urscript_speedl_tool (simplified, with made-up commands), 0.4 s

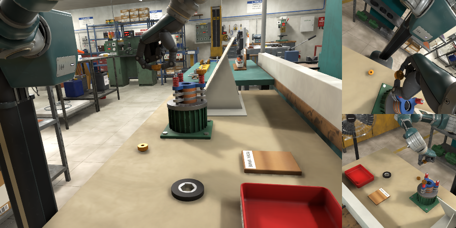R -39 69 639, -1 100 0, -95 -1 31, 12, tips 18 28 107, 17 64 108, 6 44 66, -10 42 59, -22 41 53. Base. Camera 264, -2 28 96, 100 7 0

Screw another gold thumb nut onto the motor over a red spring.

speedl(in_tool([-0.216, -0.051, -0.007, 0.01, -0.02, -1.81]), a=5)
rq_move(255)
set_thumb([0.000, 0.000, 0.000])
set_index([0.000, 0.000, 0.000])
set_middle([0.000, 0.000, -0.004])
set_ring([0.000, 0.002, -0.003])
set_little([-0.001, 0.001, -0.004])
set_base([0.000, 0.000, 0.000])
